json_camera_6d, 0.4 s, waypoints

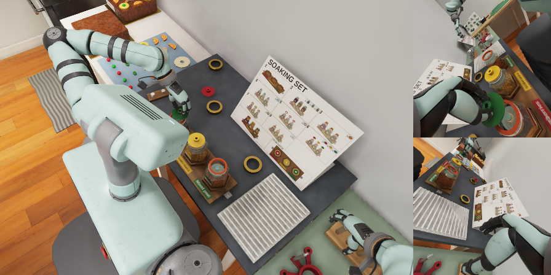R 345 252 669, -2 54 84, -9 -84 54, 67, tips 13 0 104, 20 79 106, 6 79 106. L -95 -99 931, -4 54 84, -84 -47 26, 11, tips 13 -27 104, 21 -51 105, 5 -50 105. Base. Camera 1745, 2 -54 -84
{"right": {"position": [0.345, 0.252, 0.669], "rotation": [-0.996, 0.068, -0.066, -0.092, -0.839, 0.537], "gripper": 0.067, "thumb": [0.013, 0.000, 0.104], "index": [0.020, 0.079, 0.106], "middle": [0.006, 0.079, 0.106]}, "left": {"position": [-0.095, -0.099, 0.931], "rotation": [-0.536, 0.702, -0.470, -0.844, -0.469, 0.262], "gripper": 0.011, "thumb": [0.013, -0.027, 0.104], "index": [0.021, -0.051, 0.105], "middle": [0.005, -0.050, 0.105]}, "base": [0.000, 0.000, 0.000]}

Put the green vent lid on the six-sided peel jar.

{"right": {"position": [0.345, 0.252, 0.669], "rotation": [-0.996, 0.068, -0.066, -0.092, -0.839, 0.536], "gripper": 0.067, "thumb": [0.013, 0.000, 0.104], "index": [0.020, 0.079, 0.106], "middle": [0.006, 0.080, 0.105]}, "left": {"position": [0.007, -0.005, 0.867], "rotation": [-0.536, 0.703, -0.467, -0.844, -0.463, 0.273], "gripper": 0.000, "thumb": [0.014, -0.042, 0.099], "index": [0.019, -0.043, 0.103], "middle": [0.005, -0.041, 0.102]}, "base": [0.000, 0.000, 0.000]}
